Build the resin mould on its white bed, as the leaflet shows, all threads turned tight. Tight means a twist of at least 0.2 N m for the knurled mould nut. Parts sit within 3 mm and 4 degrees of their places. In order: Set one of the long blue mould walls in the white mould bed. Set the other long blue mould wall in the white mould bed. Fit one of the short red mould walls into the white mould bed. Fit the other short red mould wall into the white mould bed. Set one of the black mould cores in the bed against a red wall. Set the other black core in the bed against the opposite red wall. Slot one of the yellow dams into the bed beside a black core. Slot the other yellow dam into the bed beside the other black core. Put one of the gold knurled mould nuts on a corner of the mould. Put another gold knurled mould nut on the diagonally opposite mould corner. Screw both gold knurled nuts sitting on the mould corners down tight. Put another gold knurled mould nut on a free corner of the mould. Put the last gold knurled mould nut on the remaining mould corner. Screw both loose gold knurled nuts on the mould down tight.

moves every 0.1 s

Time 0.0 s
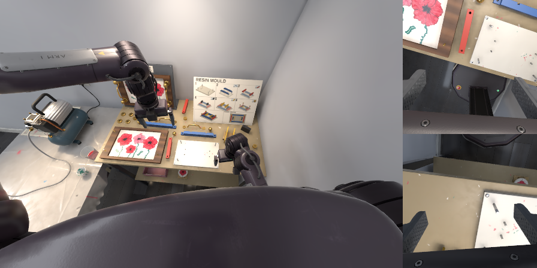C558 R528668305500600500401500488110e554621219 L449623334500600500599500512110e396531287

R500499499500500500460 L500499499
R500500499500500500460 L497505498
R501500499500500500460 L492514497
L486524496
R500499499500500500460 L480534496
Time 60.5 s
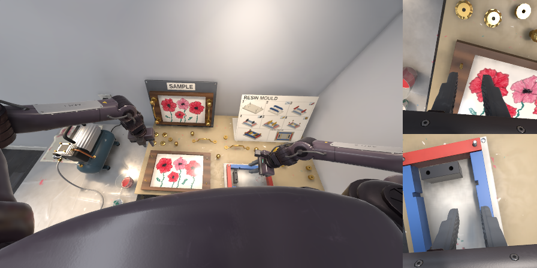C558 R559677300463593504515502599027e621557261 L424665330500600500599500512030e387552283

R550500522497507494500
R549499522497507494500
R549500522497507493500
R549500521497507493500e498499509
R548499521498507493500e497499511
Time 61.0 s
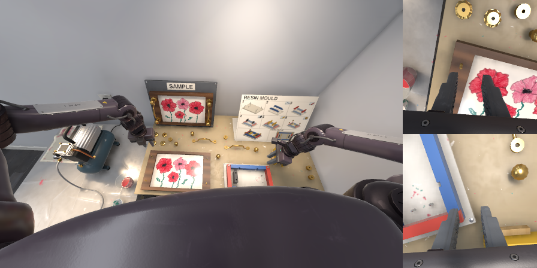C558 R590678313475597502530506595027e621556261 L424665330500600500599500512030e386552283

R549499522498507493500
R549500521498507493500
R549499522499508493500
R549499521499508492500
R549499521499507492500
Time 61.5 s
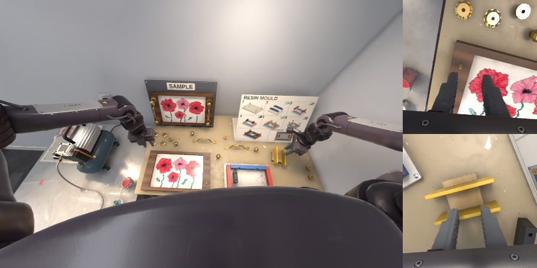C558 R618678326489599501544504590027e619557267 L424665330500600500599500512030e386551283

R548499521499507493500
R547500521499507493500
R546502520499507493500
R536506515500506494500
R520511508
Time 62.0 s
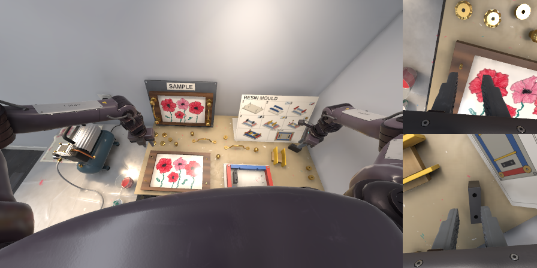C558 R641680335499600500555500584027e611564280 L424665329500600499599500512030e386551282

R508510502500501498500
R502504499
hold
hold
hold
hold
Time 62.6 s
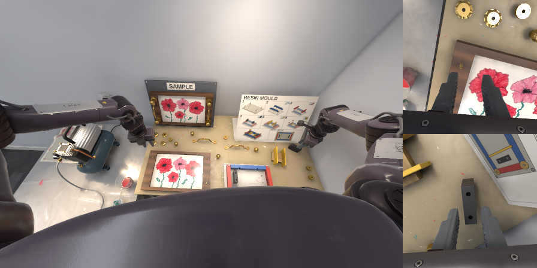C558 R642683336500600500555500583027e608568284 L424665330500600500599500512030e386551283

hold
hold
hold
R498506498
R497514499
R497516499
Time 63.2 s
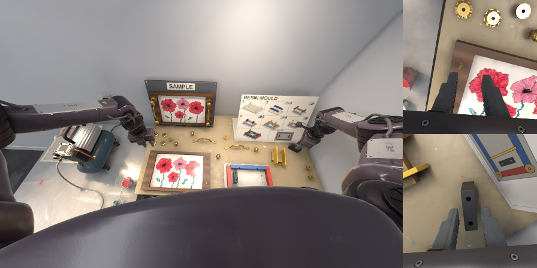C558 R642687337500600500555500583027e606571285 L424665330500600500599500512030e386551283

R498513499501501500500
R498507498
hold
hold
R499498498500500500473
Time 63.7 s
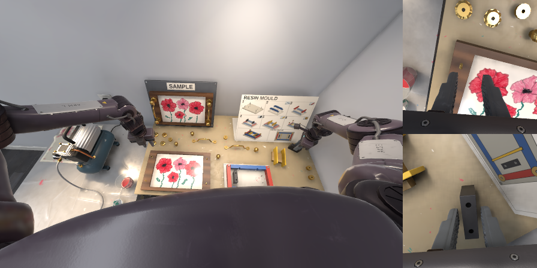C558 R641690336500600501556499583027e604574286 L424665329500600500599500512030e386551282

hold
hold
hold
hold
hold
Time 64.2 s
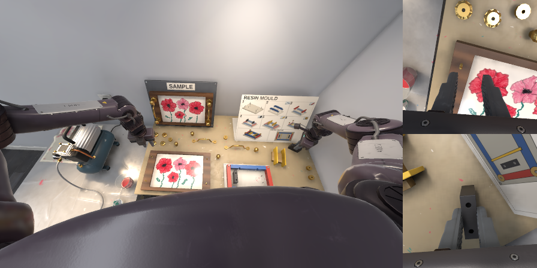C558 R642690336500600500556500583017e604574286 L424665329500600499599500512030e386551282

R499497498
R499487498
R499477498
R499475498
R498479497
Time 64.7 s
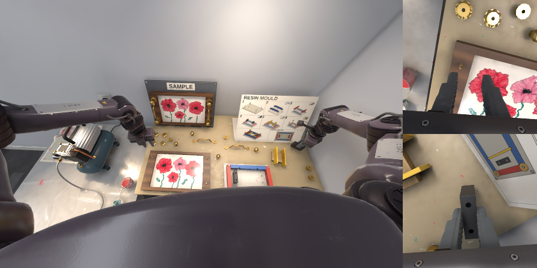C558 R641682336500600501556500583017e608568283 L424665329500600500599500512030e386551282

R499487498
hold
hold
hold
R495487496500501500500
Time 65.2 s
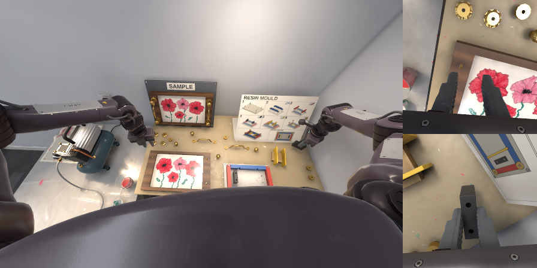C558 R641680336500600500556500583017e609566282 L424665329500600499599500512030e386551282

R489477491500504500500
R478479481500510500500
R467487473499515500500
R462493470500518500500
R460497470500518500500
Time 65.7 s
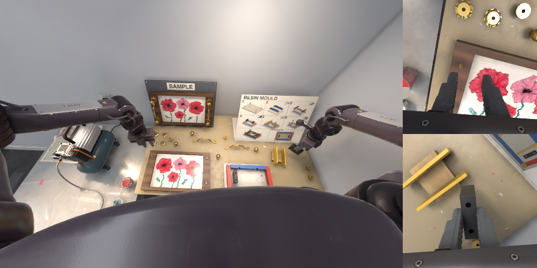C558 R627672325501600500574499567017e619557267 L424665330500600500599500512030e386551283

R460500470500518501500
R461500470500518501500
R462500470500518500500
R462500470500519500500
R461499470500519500500
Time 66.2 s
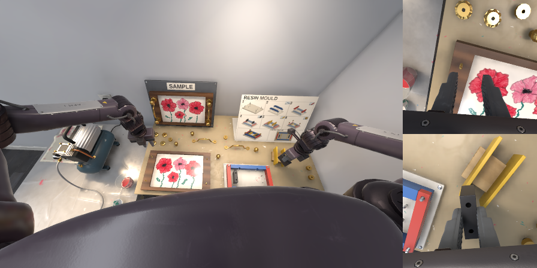C558 R606672309501600500593499537017e623554256 L424665330500600499599500512030e386552283

R462499469500518501500
R462500470500518501500
R462500470500518500500
R463501471500518500500
R466502473499516500500
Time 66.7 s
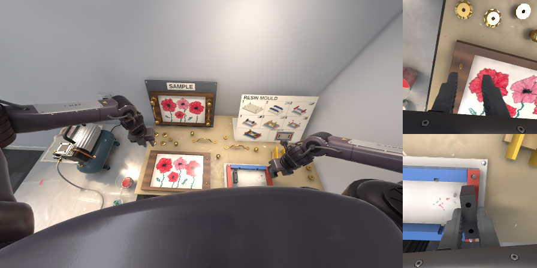C558 R585673294500600500600500504017e623553253 L424665330500600500599500512030e387552283

R475506480499512500500
R486509488500507500500
R494507495
hold
hold
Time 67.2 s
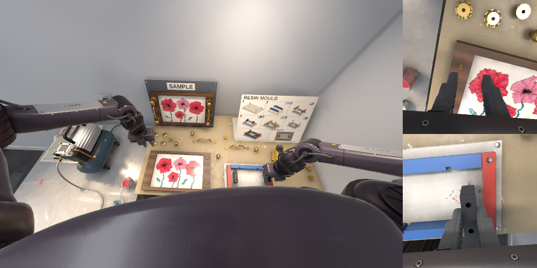C558 R580676290500600500600500495017e623555256 L424665330500600499599500512030e387552283

hold
hold
hold
R499503500500501500500
R499508501
R500512500
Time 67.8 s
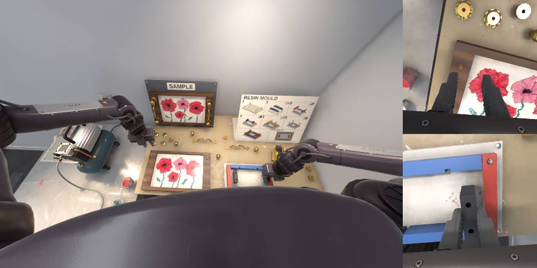C558 R580679290500600499600500494017e622556257 L424665330500600500599500512030e387552283

R500513499501500501500
R500513499
R499513499
R499512498
R499510499
